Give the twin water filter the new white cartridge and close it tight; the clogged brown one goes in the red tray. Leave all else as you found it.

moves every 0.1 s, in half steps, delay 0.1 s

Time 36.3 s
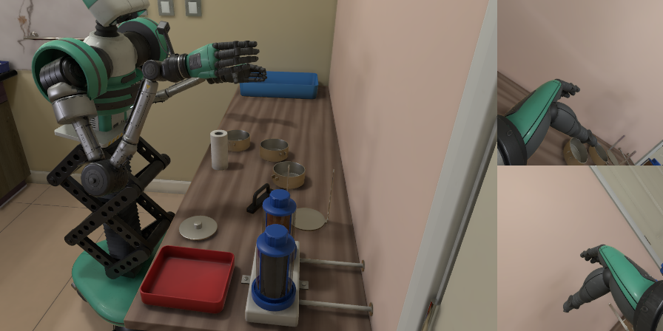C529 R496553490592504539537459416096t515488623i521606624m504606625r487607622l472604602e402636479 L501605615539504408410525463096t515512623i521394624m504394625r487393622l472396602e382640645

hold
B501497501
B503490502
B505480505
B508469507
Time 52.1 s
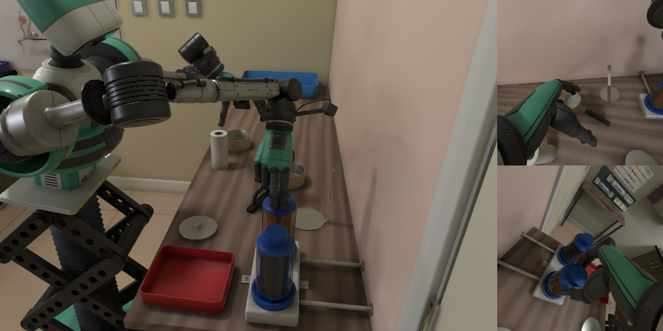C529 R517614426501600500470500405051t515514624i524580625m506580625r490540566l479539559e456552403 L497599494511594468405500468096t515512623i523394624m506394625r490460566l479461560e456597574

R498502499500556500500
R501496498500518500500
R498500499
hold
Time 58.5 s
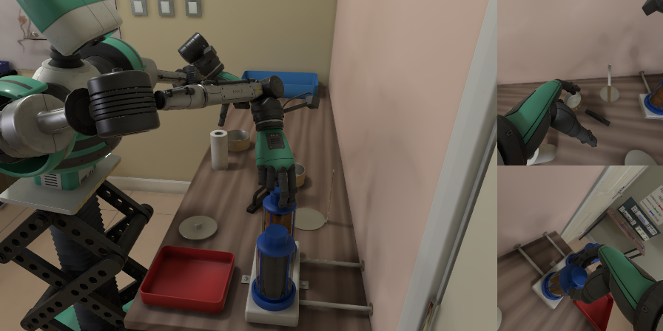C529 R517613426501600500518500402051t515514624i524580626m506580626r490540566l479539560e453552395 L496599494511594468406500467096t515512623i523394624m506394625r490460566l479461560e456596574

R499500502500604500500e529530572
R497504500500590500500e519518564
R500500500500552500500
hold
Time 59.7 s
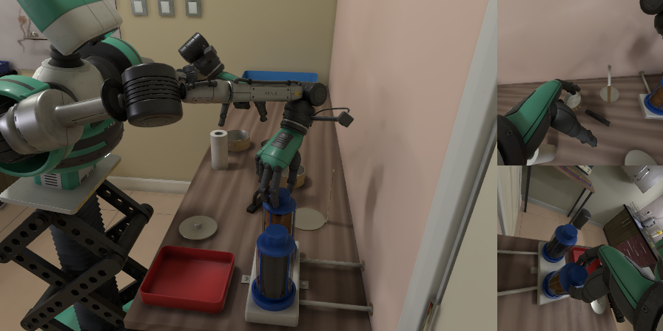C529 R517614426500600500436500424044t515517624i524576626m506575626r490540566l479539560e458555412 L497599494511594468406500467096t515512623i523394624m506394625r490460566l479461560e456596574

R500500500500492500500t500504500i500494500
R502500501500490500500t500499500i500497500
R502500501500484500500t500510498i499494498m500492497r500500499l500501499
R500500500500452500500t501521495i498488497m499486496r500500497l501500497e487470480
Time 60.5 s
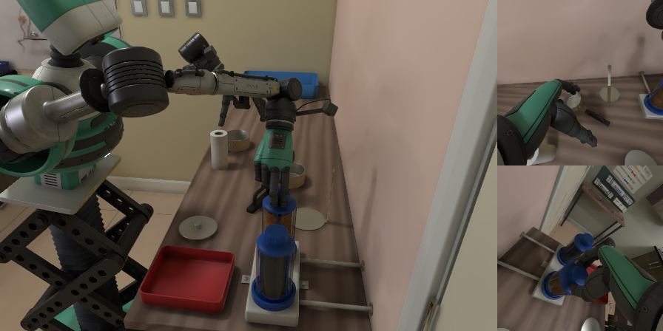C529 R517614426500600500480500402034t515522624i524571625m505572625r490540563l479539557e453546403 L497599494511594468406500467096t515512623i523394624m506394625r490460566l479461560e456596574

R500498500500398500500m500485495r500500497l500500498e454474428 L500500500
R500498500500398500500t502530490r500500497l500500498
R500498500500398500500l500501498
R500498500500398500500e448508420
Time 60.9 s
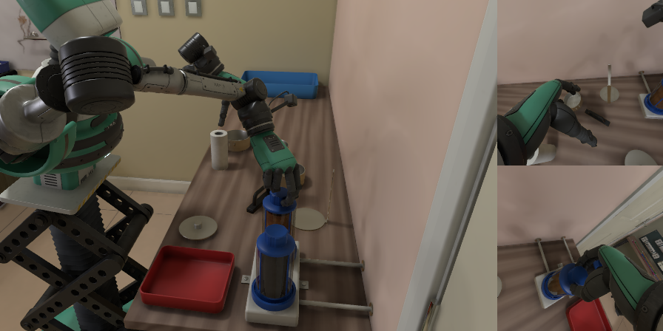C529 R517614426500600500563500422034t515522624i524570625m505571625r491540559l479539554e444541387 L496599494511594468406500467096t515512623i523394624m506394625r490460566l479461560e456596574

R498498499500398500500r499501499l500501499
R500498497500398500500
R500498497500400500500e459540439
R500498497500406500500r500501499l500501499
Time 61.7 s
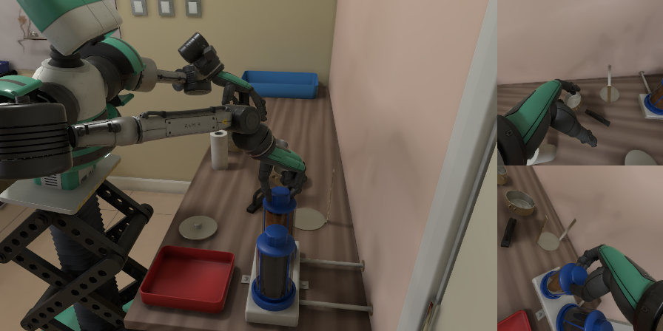C529 R516613426500600499584501554034t516522624i524570625m506571625r490541557l478541551e430556362 L496599494511594468406500467096t515512623i523394624m506394625r490460566l479461560e456596574

R504502495500406503500
R502502497500400503500
R502502497502398504500
R502504497502398504500
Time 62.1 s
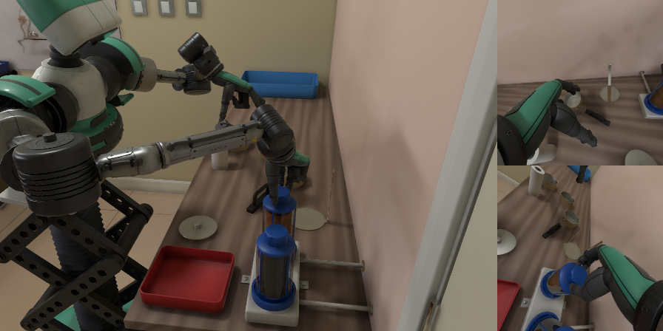C529 R516613426501600499530501595034t517522624i524571625m506571625r490543556l478541551e438567366 L496599494512594468406500467096t515512623i523394624m506394625r490460566l479461560e456596574

R501504498500396503500
R501502498500408503500t498529491m500485495e564500591
R501500498499448504500
R500496500
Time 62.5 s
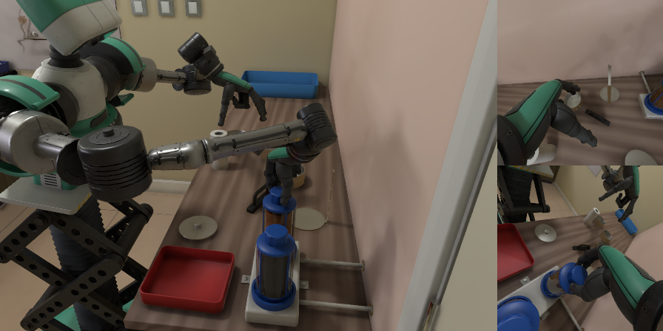C529 R517613426501600501458500591034t517523624i524571625m506572625r490543556l478541551e451570382 L496599494512594468406500467096t515512623i523394624m506394625r490460566l479461560e456596574

R501494498499498502500
R501492498
hold
hold
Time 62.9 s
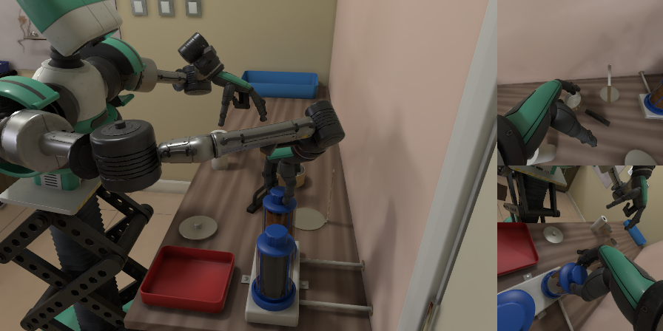C529 R517612426501600500451500587034t516523624i524572626m506572626r490543556l478541551e453570385 L496599494511594468406500467096t515512623i523394624m506394625r490460566l479461560e456596574

hold
R500500500500500500500t498528490i498482495
hold
hold
hold
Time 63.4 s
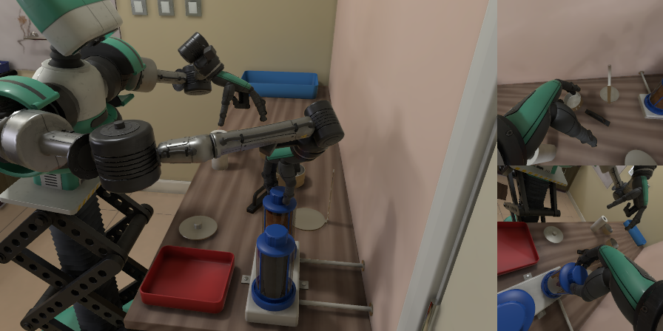C529 R516612426501600500451501587034t515523624i525571626m506572626r490543556l478541551e453570384 L496599494511594468406500467096t515512623i523394624m506394625r490460566l479461560e456596574

R500500500500500500500
hold
hold
hold
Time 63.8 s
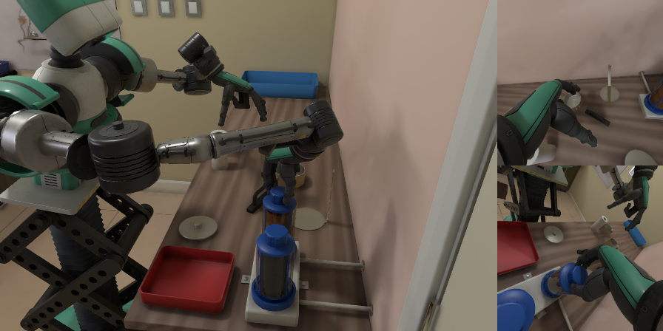C529 R516613426502600500451501587034t514523624i525571625m506572626r490543556l478541551e452570384 L496599494511594468406500467096t515512623i523394624m506394625r490460566l479461560e456596574

R503496500500506503500t500525492i498486496m500486495
R503492500499510504500t500511498i499494499m500494498
R502490501500512503500t500499500i500501500m499500500
R502490501499518502500m499500500
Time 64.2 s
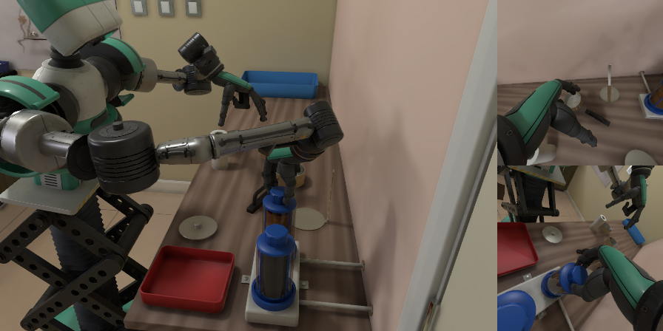C529 R516612425501600500453500588035t514523624i525571625m507573626r490543556l478541551e452570384 L496599494511594468406500467096t515512623i523394624m506394625r490460566l479461560e456596574

R502492501500550500500t500498500i500501500m500501500
R502494501502586501500t500498500i499501500e442492424
R498494499502602501500t500495500i499503500m500503500
R497496500503606500500t500493500i498506499m500507499r500499502l501498502
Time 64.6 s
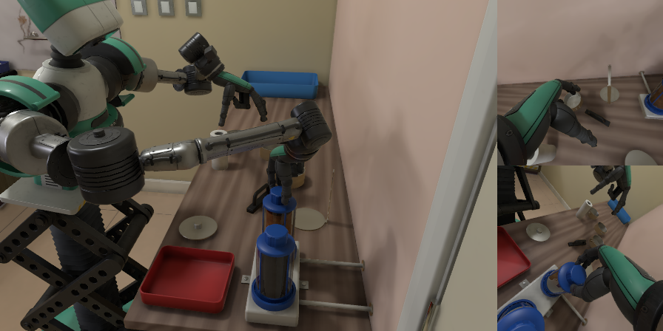C529 R517612425501600499487501599040t514520624i526575626m506575626r490543556l478541551e446569374 L497599494511594468406500467096t515512623i523394624m506394625r490460566l479461560e456596574

R499498502503606500500i498506499r500498506l500498505e435478443
R499500504504602501500i499503499m500502499r500499504
R499498504503594500500t501499500m500499500r500499502e461462478
R499498504503588500500i500499500r500498503l501500502
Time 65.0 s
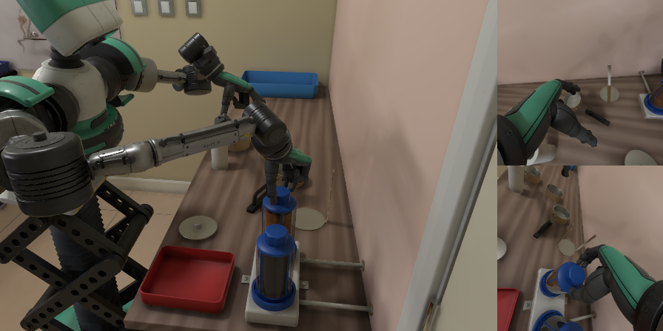C529 R517611425500600499561501579053t514514624i523581625m506582625r490541561l478539555e433565362 L497599494511594468406500467096t515512623i523394624m506394625r490460566l479461560e456596574

R499498502501588498500r500498504
R499502502500590500500r500499503l500500502e507462518
R502500501500594500500r500500502l500500502
R502502501500600500500
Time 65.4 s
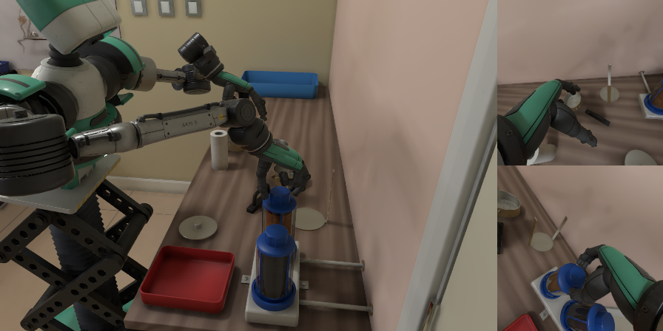C529 R516611426500600500597500525052t515514624i523580625m506580625r490539564l479539557e430556363 L496599494511594468406500467096t515512623i523394624m506394625r490460566l479461560e456596574

R502498501500604500500r500501501l500500502e548466556
R502498501500606500500r500501501
R502498501499606502500e558476579
R499504502499606502500
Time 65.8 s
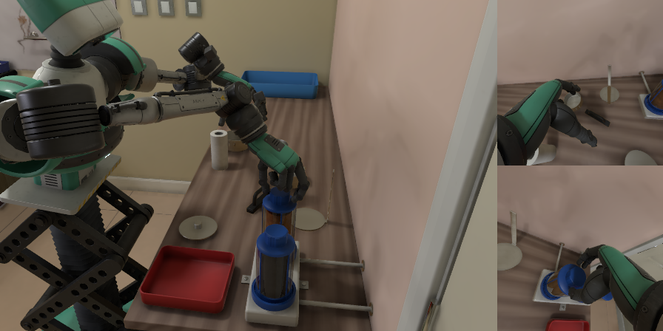C529 R517612426500600501592500460052t515514624i523580625m506580625r490540565l478539559e439550373 L497599493511594468406500467096t515512623i523394624m506394625r490460566l479461560e456596574

R502502501499606502500e556502585
R500502500499606502500
R497502500499606502500e544516581
R496504502500606503500e539512587
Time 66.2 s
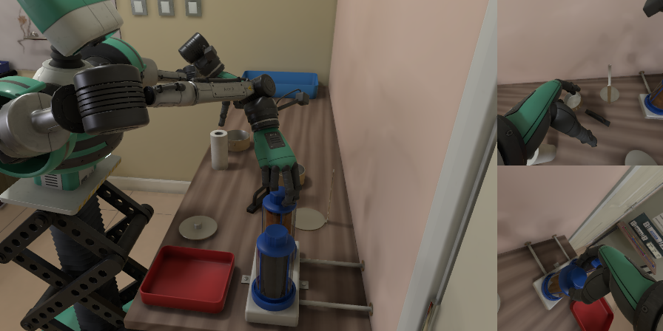C529 R517612425501600501527500404052t515514624i523580625m506580625r490540566l478539560e450550390 L497599494511594468406500467096t515512623i523394624m506394625r490460566l479461560e456596574

R498502503500606503500
R499504502500604500500e530530570
R498504499500590500500e518516566 Le500498500
R500500500500552500500
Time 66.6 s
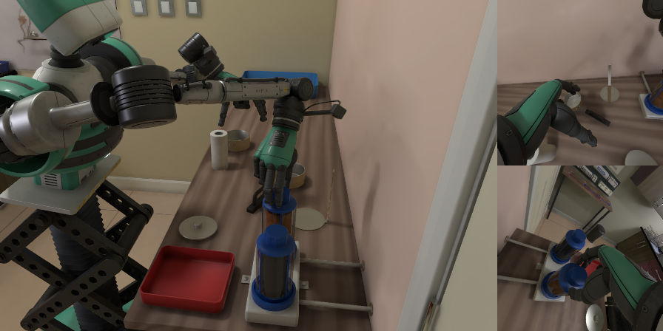C529 R517613426500600500450500413052t515514624i523580625m506580625r490540566l478539560e457554407 L497599494511594468406500467096t515512623i523394624m506394625r490460566l479461560e456596574

hold
R498498499
hold
hold
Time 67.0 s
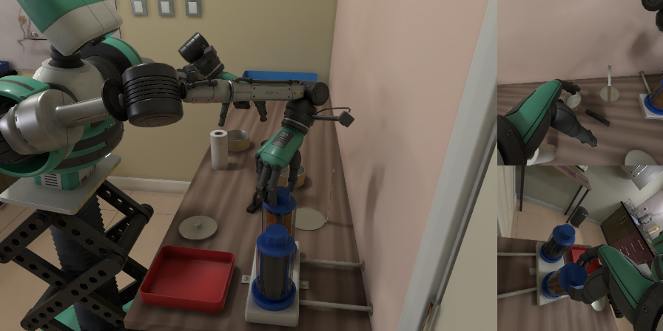C529 R517613426500600500432500427052t515514624i523580625m506580625r490540566l478539560e458555412 L497599494511594468406500467096t515512623i523394624m506394625r490460566l479461560e456596574

R500500500500496500500t500501500i500499500m500499500
R500500500500492500500t500505500i500495500m500495500
R500498500500490500500m500495500
R500498500500490500500t500505500i500496500m500495500
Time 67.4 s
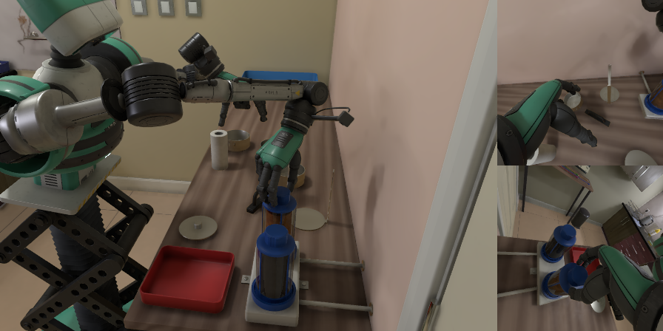C529 R517613426500600500434500425049t515515624i523579625m506579625r490540566l478539560e458555412 L497599494511594468406500467096t515512623i523394624m506394625r490460566l479461560e456596574

R500498500500492500500t500504500i500496500m500495500
R500500500500492500500t500503500i500496500m500495500
R500500500500490500500t500503500i500496500m500499500
R500498500500484500500t500499500i500496500e494486495
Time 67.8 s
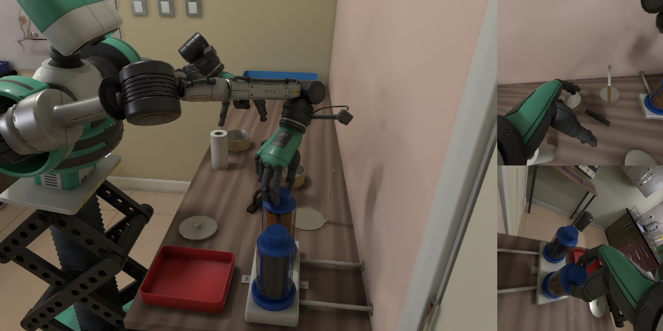C529 R517613426500600500439500421039t515520624i523573625m506573626r490540566l478539560e458554411 L497599494511594468406500467096t515512623i523394624m506394625r490460566l479461560e456596574

R500498500500452500500t500505499i500499500m500496499l501500499
R500500500500416500500t501517497i499493499m500490497r500500498l501500497
R500498500500400500500t501522495i499491498m500488496r500500497e467450447
R500498500500398500500t501524494i499489498m500487496l501500497
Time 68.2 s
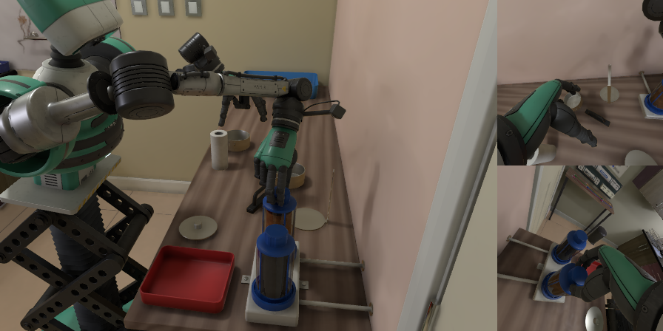C529 R517613426500600500471500404036t516521624i523572625m506572625r490540565l479539559e455548406 L497599494511594468406500467096t515512623i523394624m506394625r490460566l479461560e456596574

R500498500500398500500t501526492i499488497m500486495r500500497l501500497e458464433
R500498500500398500500t502530491i499487497m500485495r500500497
R498498499500398500500r500500497l500500498e451484423
R497498500500398500500r500500497l500500498
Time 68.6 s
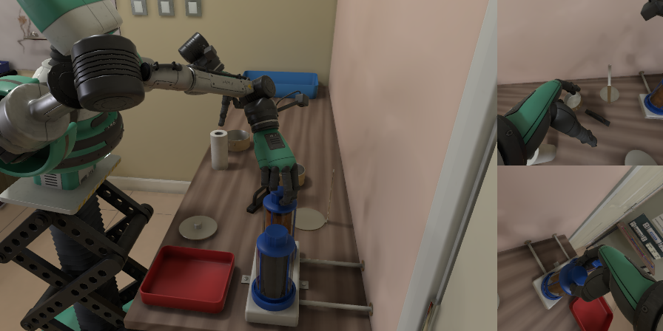C529 R517613426500600500546500411034t516522624i524571625m506572625r491540561l480539555e446541392 L497599494511594468406500467096t515512623i523394624m506394625r490460566l479461560e456596574

R497498500500398500500l500500498
R498498499500398500500r499501497l500501498e448522420
R500498497500398500500
R500498497500398500500
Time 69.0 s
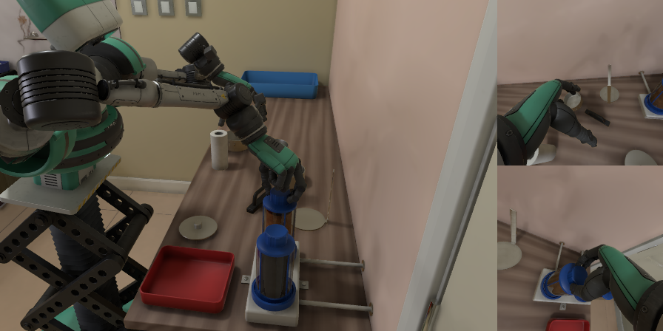C529 R517613426500600500595500469034t516522624i524571625m506572625r490540558l479540553e436542374 L497599494511594468406500467096t515512623i523394624m506394625r490460566l479461560e456596574

R500500497502406501500r500501499l500501499
R502500497503414500500
R504498498503416500500e501562476
R501498498500416500500r500502499l500501499e515580484 Le502500501
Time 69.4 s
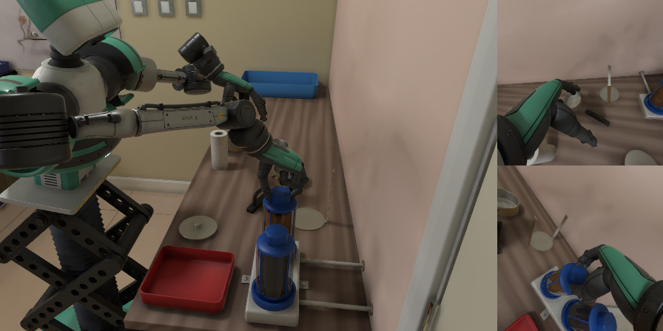C529 R516613426500600499595501532034t516522624i524571625m507572625r490541557l478541552e429552364 L497599494511594468406500467096t515512623i523394624m506394625r490460566l479461560e456596574

R500502497499414502500
R501504496500406503500
R501502498500400503500
R499502502500396503500
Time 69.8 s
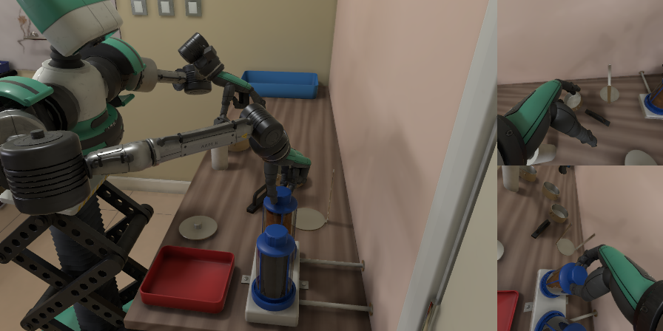C529 R517612425500600499548501588034t516522624i524571625m507572625r490543556l478542550e435565363 L497599494511594468406500467096t515512623i523394624m506394625r490460566l479461560e456596574

R499502502500396503500
R499502502500396503500
R499500502499410502500e561498589
R499498502499448502500
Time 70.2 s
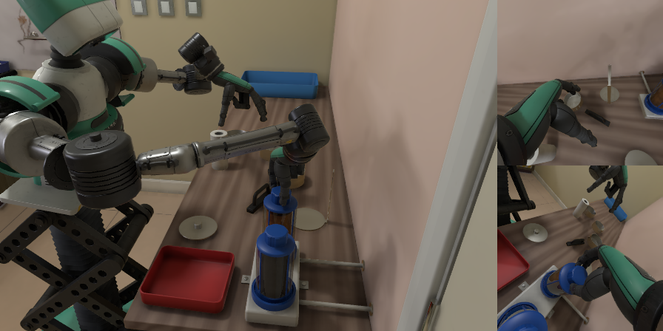C529 R517612425501600501473500596034t516522624i524571625m507572625r490543556l478542550e449571378 L497599494511594468406500467096t515512623i523394624m506394625r490460566l479461560e456596574

R497494500
R497492498
R498490499t501529490i498487496
hold
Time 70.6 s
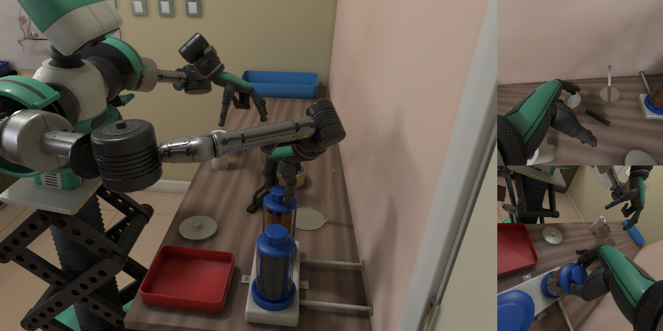C529 R517612425500600501452499588034t516522624i524571625m507572625r490543556l478542550e453570385 L497599494511594468406500467096t515512623i523394624m506394625r490460566l479461560e456596575

hold
hold
hold
R498484499 Lt500496501i500507501m500504500
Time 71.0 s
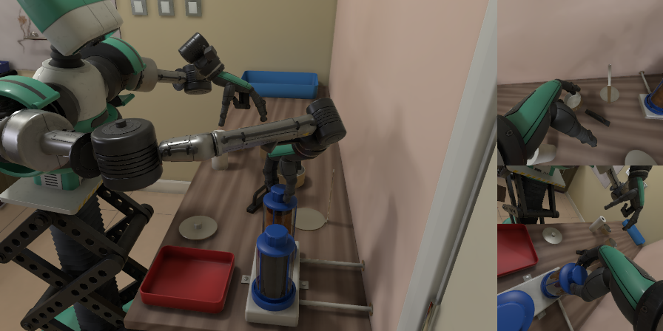C529 R517611426500600500452500588034t516522624i524571625m506572625r490543556l478542550e453570385 L497599494511594468406500467096t515512623i523394624m506394625r490460566l479461560e456596575

R498466499500502500500 Lt500491501i500508501m500509500
R497446500500510500500 Lt500489501i500507501m500511500
R497432500500518500500 L500500497t500494500i501505500m500505500
R498424499500524500500 L503502482500502500500t500499500i500501500e510496490
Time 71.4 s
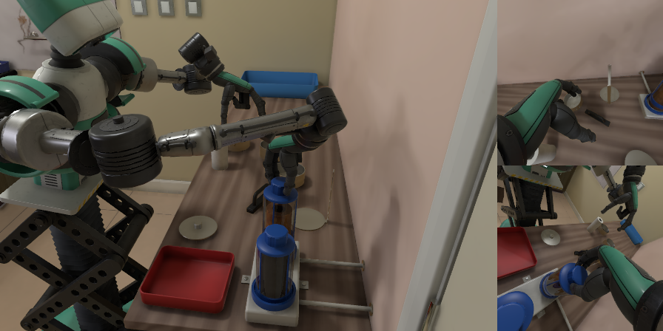C529 R517605425500600500455500589034t516522624i524571625m506572625r490543556l478542550e452567385 L497599494511594468406500467086t515504624i523402625m506402625r490460566l479461560e456596575

R500420500500526500500 L509506464500504500500t500492501i500505500m500504500r500500499l500500499e520488480
R500418500500526500500e486460495 L516512442500506500500t500499500i500501500m500502500r500501500l500501500e530494460
R501418498500526500500e487460498 L522514421500506500500r500501500e540502437
R499418494500528500500e485462496 L526514407500508500500r500500501
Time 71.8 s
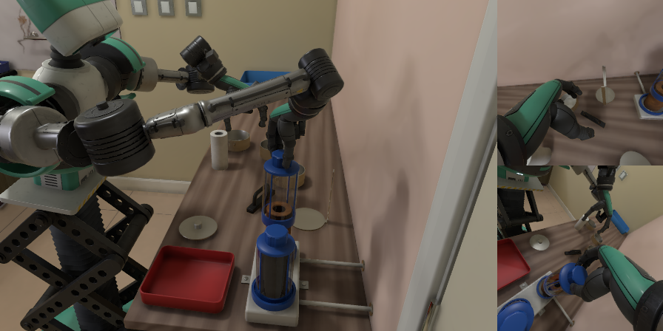C529 R516588426500600500472500596034t516522624i524571625m506572625r490543556l478542550e450560383 L499601486510594468405500470076t515498625i523407626m506406625r490460566l479461559e460594570

R495422486500528500500 L528516401500508500500r500499500
R487436460500526500500 L530516397498506499500
R478452433500524500500 L528514396498506499500
R470474414500520500500 L527514395498508499500e521492416
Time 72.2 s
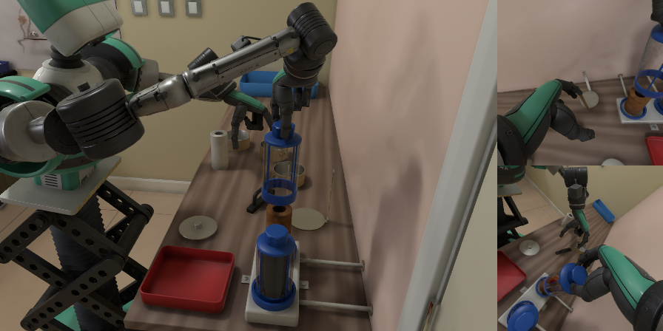C529 R516573423500600500490500599034t516522624i524571625m506572625r490543556l478542550e446553380 L504604468508594468403500474080t515500624i524406626m506406625r490460566l479461560e469595552

R468490406500516500500 L528512396498508499500e517488418
R468498403500514500500 L530514397498508499500e511490416
R468500403500514500500 L529520402498508499500e504494418
R468498406500514500500 L525528414498506499500e499498432
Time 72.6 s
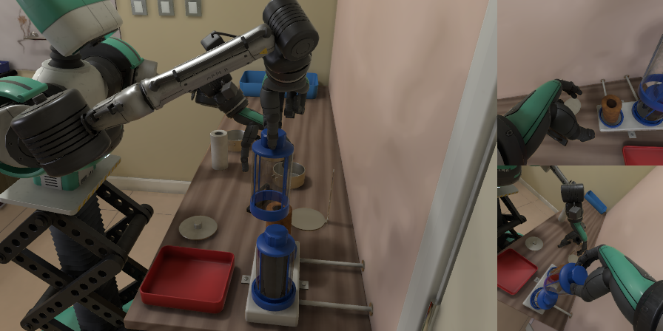C529 R509569402500600500506500600034t516522624i524571625m506572625r490543556l478542550e437554369 L512607443506594467402499481080t515501624i524406626m506406625r490460566l479461560e473593533

R469498409500512500500 L519536432498506499500
R473498419499512502500e467504477 L513534457
R478498436499510502500e476498485 L508526476498502499500
R484498458500506500500e483498490 L504514491498502499500
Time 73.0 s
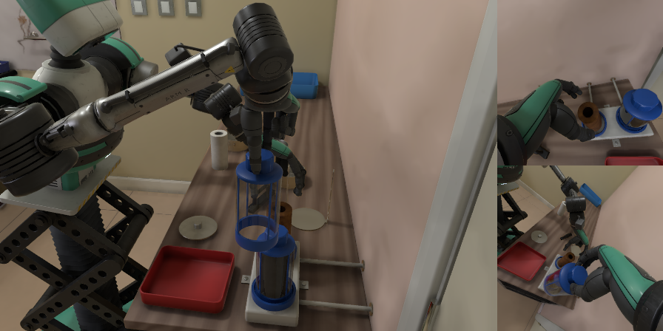C529 R503569382500600500516500599034t516522624i524571625m506572625r490543556l478542550e428556361 L516614427505594467401499485080t515501624i524406626m506406625r490460566l479461560e472593521

R489498474500504500500
R494496488
hold
hold
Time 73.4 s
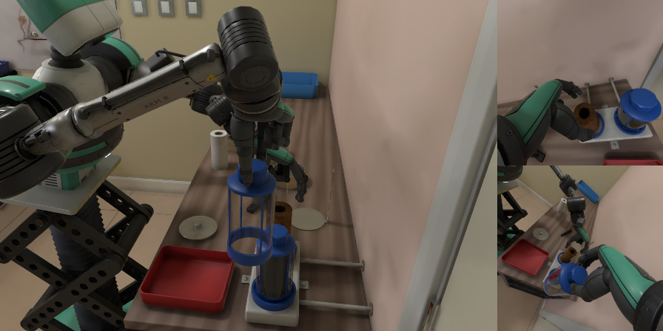C529 R500569375500600501519499598034t516522624i524571625m506572625r490543556l478542550e426556360 L517616426505594466401500486080t515501624i524406626m506406625r490460566l479461560e472594520

hold
hold
L503514500t500497500i500502500m500503500
L507530498t500494500i500504500m500505500
L507540498i500504500
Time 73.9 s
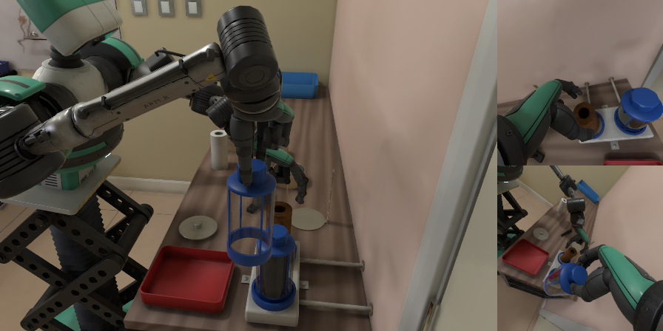C529 R500569375500600500519500598034t516522624i524571625m506572625r490543556l478542550e426556360 L517619426505594466401500486077t515499624i524407626m506407625r490460566l479461560e472595520

L503542500t500495500i500504500m500505500
L500538500t500495500i500504500m500505500
Rt500528491 L500528500t500495500i500504500m501505500
L499514502t500495500i500504500m501505500
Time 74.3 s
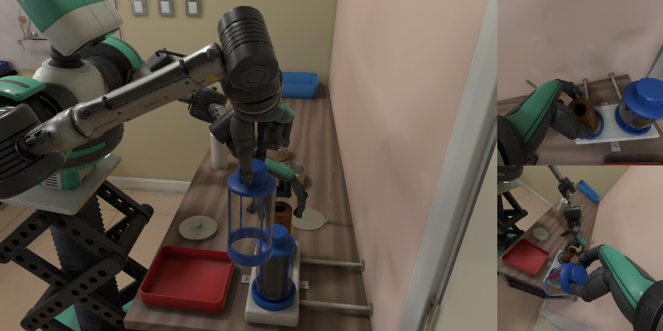C529 R500569375500600500519500598034t516522624i524571625m506572625r490543556l478542550e426556360 L518626426505594466401500486066t515493624i524412626m506413625r490460566l479461560e471599520

L499504502t500495500i500505500m500505500
Lt500496500i500505500m500505500
Lt500496500i500505500m500505500
Lt500501500i500505500m500505500
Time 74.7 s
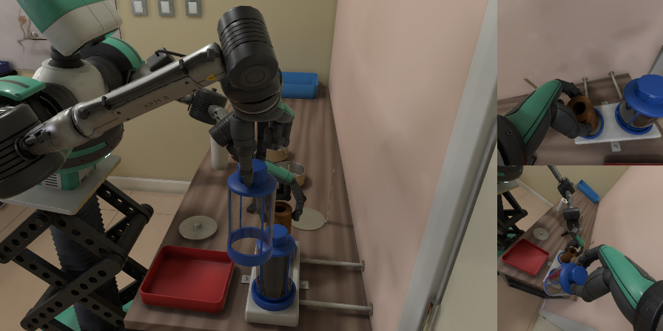C529 R500569375500600500519500598034t515522624i524571625m506572626r490543556l478542550e426556360 L518628426505594466401500486054t515488624i524418626m506420625r490460566l479461560e470600520

Li500505500m500500499
Li500505500
Rt503528491 Lt500498500i500501500m500501500
Lt501481498i499508499m500510499r500500498l500499498
Lt502465492i499516497m499518496r500500497l501500497
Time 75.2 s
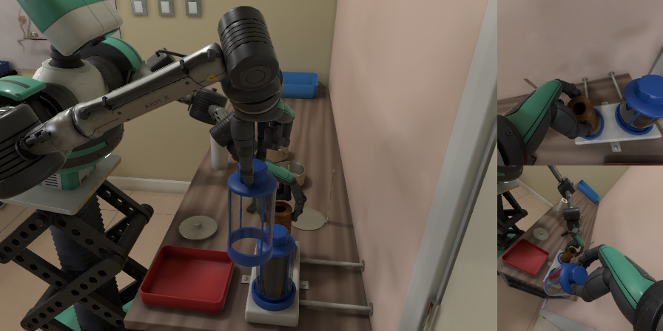C529 R500569375500600500519500598034t515522624i524571625m506572626r490543556l478542550e426556360 L518628426505594466401500486053t515489624i524423626m507420625r490460566l479461560e470600520

Lt504455485i498523494m499523492r500500497l501500497
Lt504456486r500500497l501500497
Lt504455485i497524494m499525492r500500497
Lr500500497l500500498
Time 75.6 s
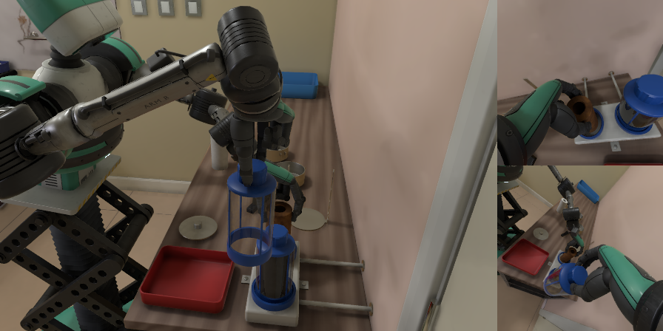C529 R500569375500600500519500598034t515522624i524571625m506572626r490543556l478542550e426556360 L518628426505594466401500486047t515485624i524424625m506422625r490460563l479461556e470600520

Lt504455484r500500497l500500498
hold
Lr500499497l500499498
hold
L499498502
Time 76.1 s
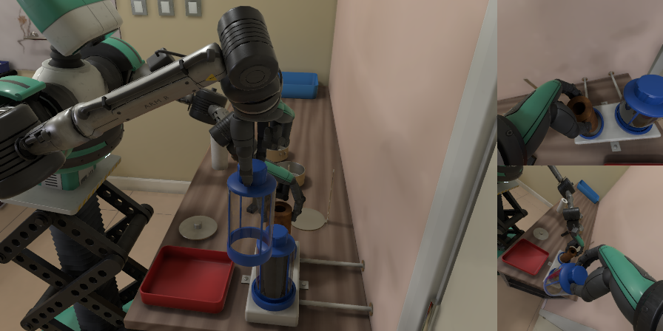C529 R500569375500600500519500598034t515522624i524571625m506572626r490543556l478542550e426556360 L518628426505594466401500486047t515485624i523424625m505422625r490460559l479461554e470600520

Lr499499499l500499499
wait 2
L499486502r500499499l500499499
L499474502
L498464499
